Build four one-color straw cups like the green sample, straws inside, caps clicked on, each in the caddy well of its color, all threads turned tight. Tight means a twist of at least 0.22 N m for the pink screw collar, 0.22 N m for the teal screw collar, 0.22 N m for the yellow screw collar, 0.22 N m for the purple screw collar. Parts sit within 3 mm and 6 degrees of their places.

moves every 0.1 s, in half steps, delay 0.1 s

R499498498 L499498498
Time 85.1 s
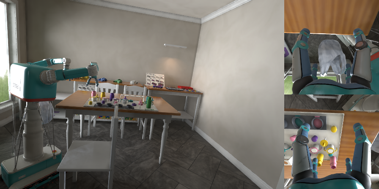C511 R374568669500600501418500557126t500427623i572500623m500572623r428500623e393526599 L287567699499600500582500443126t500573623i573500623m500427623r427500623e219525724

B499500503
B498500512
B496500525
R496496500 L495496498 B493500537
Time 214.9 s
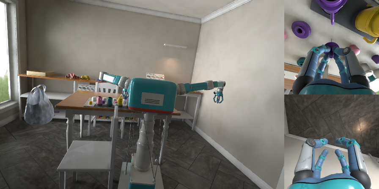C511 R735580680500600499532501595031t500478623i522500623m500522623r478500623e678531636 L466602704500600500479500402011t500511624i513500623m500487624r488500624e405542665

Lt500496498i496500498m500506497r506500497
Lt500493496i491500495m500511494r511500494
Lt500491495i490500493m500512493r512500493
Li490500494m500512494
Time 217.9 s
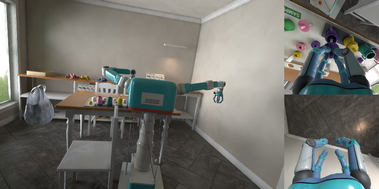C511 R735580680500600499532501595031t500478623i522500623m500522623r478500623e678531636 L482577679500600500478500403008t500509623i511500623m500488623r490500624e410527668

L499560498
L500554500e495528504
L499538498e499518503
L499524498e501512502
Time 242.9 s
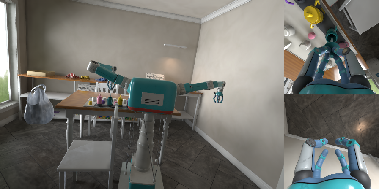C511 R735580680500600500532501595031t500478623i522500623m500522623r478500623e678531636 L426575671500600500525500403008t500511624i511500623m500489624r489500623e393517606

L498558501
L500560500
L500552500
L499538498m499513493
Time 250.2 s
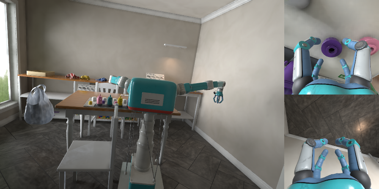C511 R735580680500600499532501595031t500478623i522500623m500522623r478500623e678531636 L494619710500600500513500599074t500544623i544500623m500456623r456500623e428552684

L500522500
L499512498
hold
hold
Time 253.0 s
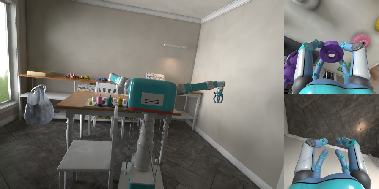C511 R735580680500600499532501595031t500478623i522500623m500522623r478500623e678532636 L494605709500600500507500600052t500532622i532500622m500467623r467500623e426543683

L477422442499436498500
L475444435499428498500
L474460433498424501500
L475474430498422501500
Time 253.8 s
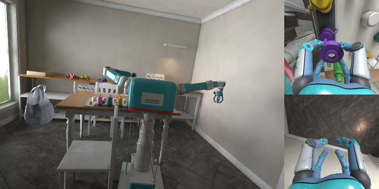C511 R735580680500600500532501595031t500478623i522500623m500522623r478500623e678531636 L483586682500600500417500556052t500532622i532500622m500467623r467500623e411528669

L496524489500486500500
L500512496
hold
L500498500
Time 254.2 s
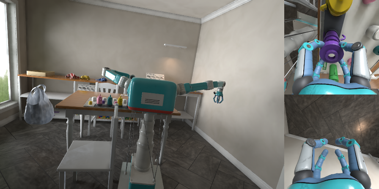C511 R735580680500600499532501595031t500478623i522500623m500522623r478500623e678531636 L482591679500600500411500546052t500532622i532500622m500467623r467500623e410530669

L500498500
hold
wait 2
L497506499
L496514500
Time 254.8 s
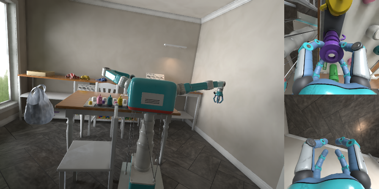C511 R735580680500600499532501595031t500478623i522500623m500522623r478500623e678531636 L482591679500600500411500546052t500532622i532500622m500467623r467500623e410530669

L497516499
L499514498
L499508498
hold
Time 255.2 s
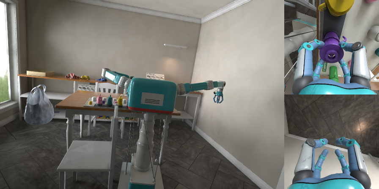C511 R735580680500600499532501595031t500478623i522500623m500522623r478500623e678531636 L481595679500600500411500547052t500532622i532500622m500467623r467500623e410532669

L500498500
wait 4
L499500498
L499504498
L499510498
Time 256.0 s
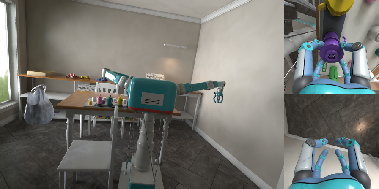C511 R735580680500600499532501595031t500478623i522500623m500522623r478500623e678531636 L481595680500600500411500546052t500532622i532500622m500467623r467500623e410533669

L501514497
L500514500
L500510500
L499506498
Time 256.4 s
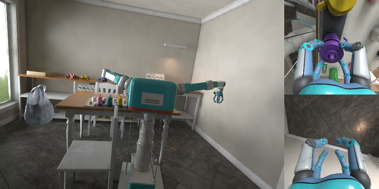C511 R735580680500600499532501595031t500478623i522500623m500522623r478500623e678531636 L481598679500600500411500547052t500532622i532500622m500467623r467500623e410535670

hold
hold
L499504498498526501500
L499504498498554501500
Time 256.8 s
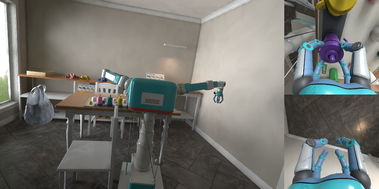C511 R735580680500600500532501595031t500478623i522500623m500522623r478500623e678531636 L481599679500600500411500547052t500532622i532500622m500467623r467500623e410535670

L499504498500578500500e500502500
L499504498500594500500
L499504498501602502500
L499504498501602502500
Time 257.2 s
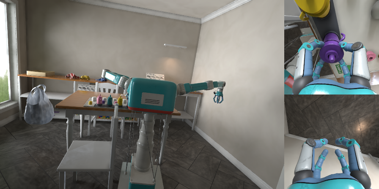C511 R735580680500600499532501595031t500478623i522500623m500522623r478500623e678531636 L481599680500600500448500586052t500532622i532500622m500467623r467500623e410535670

L499504498500602500500e500502500
L499504498500604500500
L499504498500604500500
L499504496501602502500
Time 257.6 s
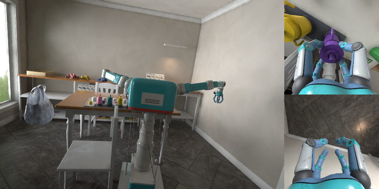C511 R735580680500600500532501595031t500478623i522500623m500522623r478500623e678531636 L482599680500600500522500597052t500532622i532500622m500467623r467500623e410535670

L499504498501602502500e501502502
L499504498498604501500
L497504499498604501500
L497504497501602502500
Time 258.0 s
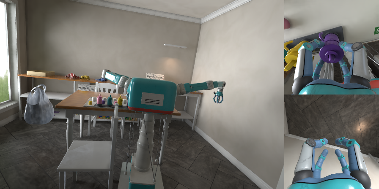C511 R735580680500600499532501595031t500478623i522500623m500522623r478500623e678531636 L482599680500600500584500554052t500532622i532500622m500467623r467500623e410536670

L499504496501602502500e501498502
L499504498500604500500
L497504499500604500500
L497504497501602502500
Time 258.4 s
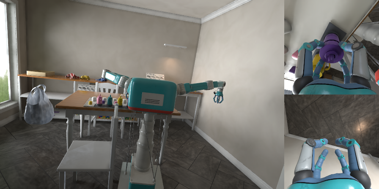C511 R735580680500600500532501595031t500478623i522500623m500522623r478500623e678531636 L482599680500600500598500481052t500532622i532500622m500467623r467500623e410536670

L497504499501602502500
L497504499500604500500
L497504499500604500500e502498499
L497504499501602502500
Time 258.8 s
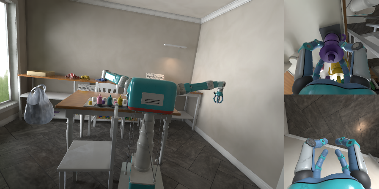C511 R735580680500600500532501595031t500478623i522500623m500522623r478500623e678531636 L482599679501600500557500418052t500532622i532500622m500467623r467500623e410537670

L499504498501602502500
L497504499500604500500
L497504499500604500500
L497504499501602502500
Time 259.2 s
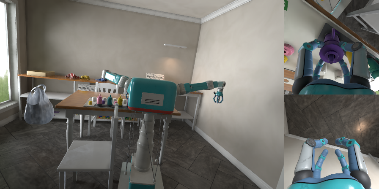C511 R735580680500600499532501595031t500478623i522500623m500522623r478500623e678531636 L482599679500600500483500401052t500532622i532500622m500467623r467500623e410537670

L499504498501598502500e501500502
L499504498500592500500
L497504499500578500500
L497504499500560500500
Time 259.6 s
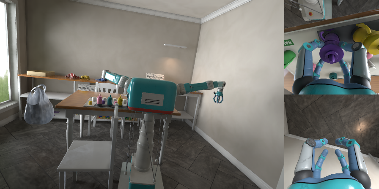C511 R735580680500600499532501595031t500478623i522500623m500522623r478500623e678531636 L481599679500600500418500443052t500532622i532500622m500467623r467500623e410537670

L499504498500534500500
hold
hold
Lt500475489i465499483m499536482r536499482
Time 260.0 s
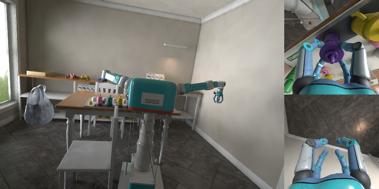C511 R735580680500600500532501595031t500478623i522500623m500522623r478500623e678531636 L481599679500600500408500462052t500532622i532500622m500467623r467500623e410537670

Lt500491498i487500497m500514497r514500497
Lt500501500i501500500m500499500r499500500
Lt500502500i502500500m500498500r498500500
Lt500503500i503500500m500497500r497500500
Lt500504500i503500500m500497500r497500500
Lt500507500i507500500m500493500r493500500
Lm500494500r494500500
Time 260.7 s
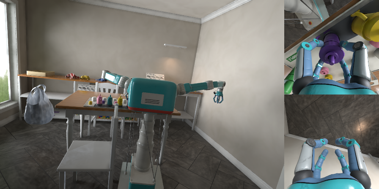C511 R735580680500600499532501595031t500478623i522500623m500522623r478500623e678531636 L481600679500600500408500462061t500537622i537500623m500463623r463500623e410538670

Lm500496500r496500500
hold
L500498500500496500500t500501500
L500498500500472500500t500500501
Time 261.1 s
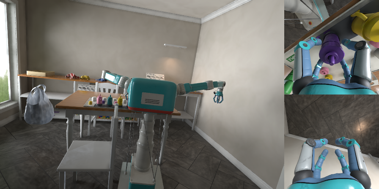C511 R735580680500600499532501595031t500478623i522500623m500522623r478500623e678531636 L481600679500600500408500462070t500542622i542500623m500458623r458500623e410538670

L500498500500444500500t500500501
L499496498500420500500e497494499
L499496498500406500500
L499498498500398500500
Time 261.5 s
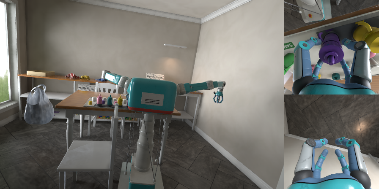C511 R735580680500600499532501595031t500478623i522500623m500522623r478500623e679531636 L481600679500600500429500430070t500542623i542500623m500458623r458500623e410537670

L500498500500396500500
L500496500500396500500e500496500
L501496497500396500500
L499496498500396500500
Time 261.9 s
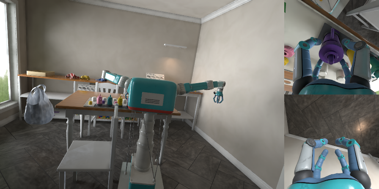C511 R735580680500600499532501595031t500478623i522500623m500522623r478500623e678531636 L481600680500600500499500400070t500542623i542500623m500458623r458500623e410537670

L499498498499396498500
L499498498499396498500e497496497
L500498500500396500500
L500496500500396500500
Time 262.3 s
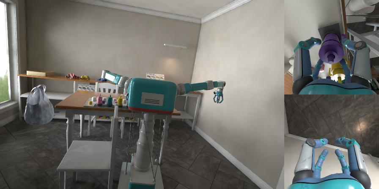C511 R735580680500600500532501595031t500478623i522500623m500522623r478500623e679531636 L481600679500600499570499429070t500542623i542500623m500458623r458500623e410537670

L501498497500396500500
L499498498500396500500e504492500
L499496498500396500500
L502496499500396500500
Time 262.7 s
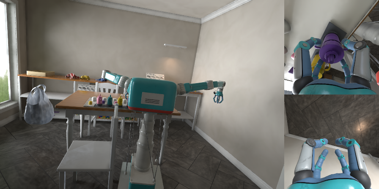C511 R735580680500600499532501595031t500478623i522500623m500522623r478500623e678531636 L481600679500600499600500500070t500542623i542500623m500458623r458500623e410536670

L501496497500396500500
L499498498500396500500
L499498498500396500500
L500498500500396500500e500494500
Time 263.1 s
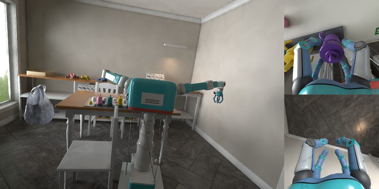C511 R735580680500600499532501595031t500478623i522500623m500522623r478500623e678531636 L481600679500600500571500571070t500542623i542500623m500458623r458500623e410536670

L500496500500396500500
L500496500500396500500
L499498498500396500500
L499498498500400500500
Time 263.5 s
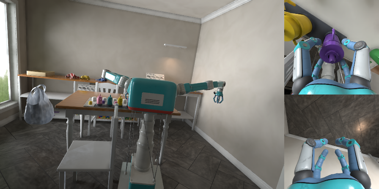C511 R735580680500600499532501595031t500478623i522500623m500522623r478500623e678531636 L481600680500600500499500600070t500542623i542500623m500458623r458500623e410536670

L501496497500406500500e503494501
L501496497500422500500
L500498500500442500500
L500498500500468500500
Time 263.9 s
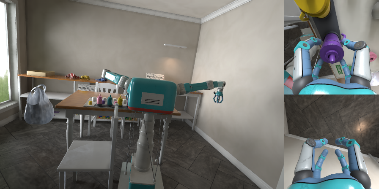C511 R735580680500600500532501595031t500478623i522500623m500522623r478500623e678531636 L481599679500600500436500577070t500542623i542500623m500458623r458500623e410535670

L499498498500488500500
hold
Lt500496500i496500501m500504500r504500500
Lt500495500i495500501m500505500r505500500
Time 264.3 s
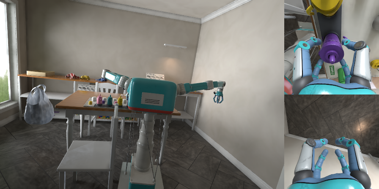C511 R735580680500600499532501595031t500478623i522500623m500522623r478500623e678531636 L481600679500600500425500566070t500542623i542500623m500458623r458500623e410535670

Lt500495500
Lt500495500i495500500m500505500r505500500
Lt500495500i494500500m500505500r505500500
Lt500495500i494500500m500505500r505500500
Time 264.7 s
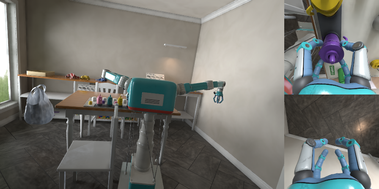C511 R735580680500600499532501595031t500478623i522500623m500522623r478500623e678531636 L481600679500600500425500566059t500536623i537500623m500463623r463500623e410535670

Lt500494500i494500500m500502500r500500501
Lt500493498i491500497m500509498r509500498
Lt500481493i473500489m500528490r528500489
Lt500470485i459500476m500542477r543500476
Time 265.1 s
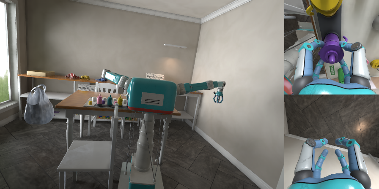C511 R735580680500600499532501595031t500478623i522500623m500522623r478500623e678531636 L481600679500600500425500566054t500533623i533500623m500465623r465500623e410535670

Lt500467482i456500472m500545472r545500472
hold
L502496499i457500473r544500473
hold
hold
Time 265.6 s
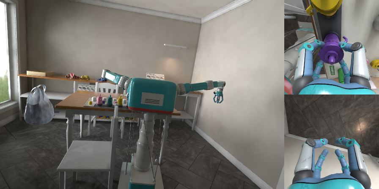C511 R735580680500600499532501595031t500478623i522500623m500522623r478500623e678531636 L481600679500600500425500566052t500531623i532500623m500466623r466500622e410535670

L499500498
L499504498500506500500
L499502498500530500500
L499500498500560500500
